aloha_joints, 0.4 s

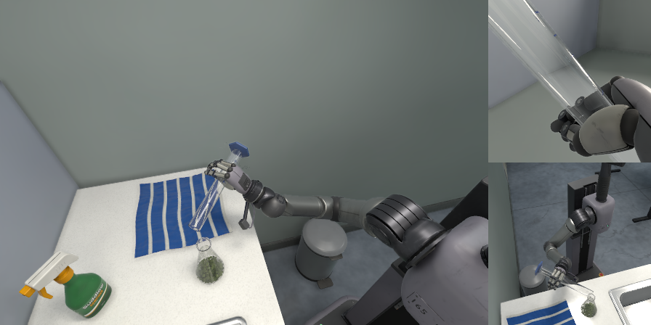R joints -22 36 -138 130 -53 35 -113, 393 -498 237, 60 -80 -3, 17 10 98, 0, tips 11 44 100, 18 40 104, 2 41 103, -10 39 102. Torso joints 751. Camera 519 -53 687, -34 -65 -68, -88 47 -1
[-0.390, 0.628, -2.406, 2.268, -0.928, 0.608, -1.977, 0.00, 0.011, 0.044, 0.100, 0.018, 0.040, 0.104, 0.002, 0.041, 0.103, -0.010, 0.039, 0.102, 0.751]

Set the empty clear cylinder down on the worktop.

[-0.194, 0.399, -2.450, 2.209, -1.140, 0.567, -1.709, 0.00, 0.018, 0.066, 0.085, 0.015, 0.022, 0.095, 0.004, 0.035, 0.099, -0.010, 0.038, 0.102, 0.751]
